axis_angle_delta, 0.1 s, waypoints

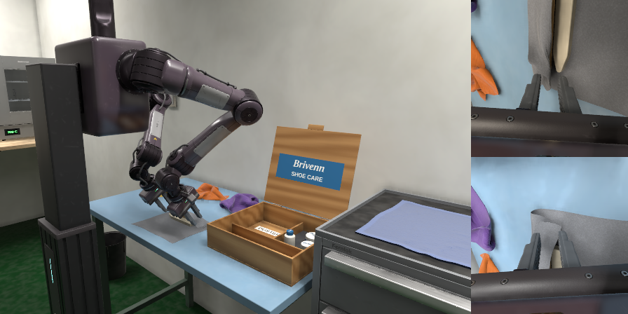R 290 -126 42, 55 0 -83, -83 -5 -55, 24. L 291 58 44, 55 0 -83, -83 4 -55, 24. Base. Camera -444 -1035 523, 71 68 -21, 69 -72 0

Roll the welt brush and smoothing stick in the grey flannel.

right position: -0.9 -0.1 0.8; rotation: -0.46 0.48 0.75 3.5; gripper: 2.9
left position: -0.9 0.1 0.8; rotation: 0.47 0.41 -0.78 3.4; gripper: 3.0
base: 0.0 0.0 0.0
